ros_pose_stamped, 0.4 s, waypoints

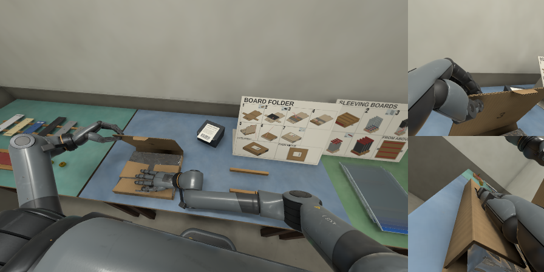R 300 275 772, -2 44 -90, 0 90 44, 26, tips 53 104 74, 33 142 97, 6 152 102, -22 144 98. L 397 426 996, 24 -78 -58, -94 -5 -33, 0, tips 18 -43 121, 25 -58 123, 6 -57 126, -14 -60 120. Base. Head 12 50. Camera 124 13 1421, 63 14 -77, 21 -98 0
right_pose: {position: {x: 0.3001, y: 0.2753, z: 0.7725}, orientation: {x: 0.002, y: -0.974, z: -0.225, w: 0.009}}
right_gripper: {position: 0.0263}
right_thumb: {thumb_x: 0.0528, thumb_y: 0.1045, thumb_z: 0.0737}
right_index: {index_x: 0.0332, index_y: 0.1422, index_z: 0.0975}
right_middle: {middle_x: 0.0056, middle_y: 0.1523, middle_z: 0.1019}
right_ring: {ring_x: -0.0218, ring_y: 0.1441, ring_z: 0.0978}
left_pose: {position: {x: 0.3967, y: 0.4257, z: 0.9955}, orientation: {x: 0.590, y: -0.664, z: 0.419, w: 0.190}}
left_gripper: {position: 0.0000}
left_thumb: {thumb_x: 0.0177, thumb_y: -0.0430, thumb_z: 0.1212}
left_index: {index_x: 0.0245, index_y: -0.0580, index_z: 0.1234}
left_middle: {middle_x: 0.0056, middle_y: -0.0574, middle_z: 0.1257}
left_ring: {ring_x: -0.0138, ring_y: -0.0602, ring_z: 0.1201}
base: {forward: 0.0000, left: 0.0000, turn_left: 0.000}
head: {pan: 0.210, tilt: 0.874}

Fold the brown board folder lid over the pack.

right_pose: {position: {x: 0.3024, y: 0.2702, z: 0.7517}, orientation: {x: 0.001, y: -0.982, z: -0.191, w: 0.004}}
right_gripper: {position: 0.0117}
right_thumb: {thumb_x: 0.0527, thumb_y: 0.1044, thumb_z: 0.0742}
right_index: {index_x: 0.0322, index_y: 0.1362, index_z: 0.1019}
right_middle: {middle_x: 0.0056, middle_y: 0.1470, middle_z: 0.1080}
right_ring: {ring_x: -0.0208, ring_y: 0.1377, ring_z: 0.1043}
left_pose: {position: {x: 0.3329, y: 0.4244, z: 0.9673}, orientation: {x: 0.488, y: -0.719, z: 0.483, w: 0.111}}
left_thumb: {thumb_x: 0.0191, thumb_y: -0.0585, thumb_z: 0.1143}
left_index: {index_x: 0.0241, index_y: -0.0518, index_z: 0.1212}
left_middle: {middle_x: 0.0056, middle_y: -0.0464, middle_z: 0.1207}
left_ring: {ring_x: -0.0138, ring_y: -0.0597, ring_z: 0.1201}
head: {pan: 0.208, tilt: 0.873}
